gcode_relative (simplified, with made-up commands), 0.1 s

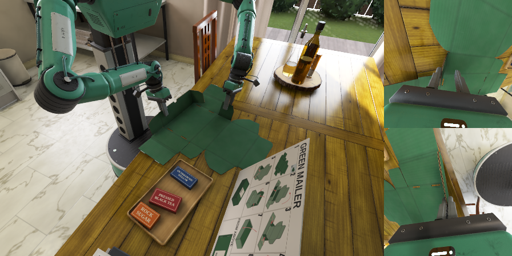R 377 -110 56, 29 1 -96, -95 -4 -29, 3. L 578 110 66, 2 -33 -94, 4 -94 33, 34. Base. Camera 932 -602 688, -44 55 -70, 77 63 1

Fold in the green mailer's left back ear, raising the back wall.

T1 G91 G1 X0.0 Y0.0 Z0.0 A-0.1 B-0.1 C0.0 S0.0
T2 G91 G1 X0.6 Y-14.3 Z0.7 A1.0 B0.1 C0.0 S34.2
